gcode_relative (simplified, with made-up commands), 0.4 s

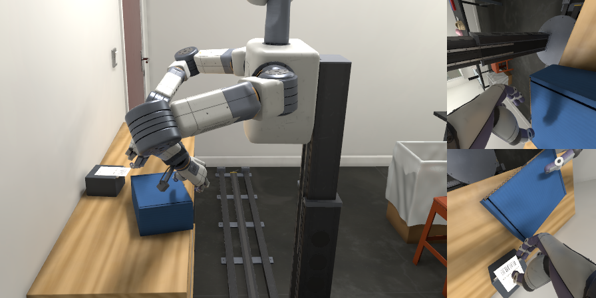R 505 -163 139, 53 -47 -70, -5 81 -58, 31, tips 15 24 124, 24 70 125, 6 70 125, -10 40 66, -22 39 59. L 312 -5 121, 29 -75 -60, 91 3 40, 58, tips 16 -11 125, 23 -83 125, 6 -84 125, -10 -40 66, -21 -39 60. Base. Camera 218 1297 730, -2 -94 -35, -100 1 1

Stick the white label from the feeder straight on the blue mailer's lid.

T1 G91 G1 X9.3 Y-19.9 Z-10.8 A-8.4 B-4.6 C12.5 S31.3
T2 G91 G1 X0.0 Y0.0 Z0.0 A0.0 B0.0 C0.0 S58.0
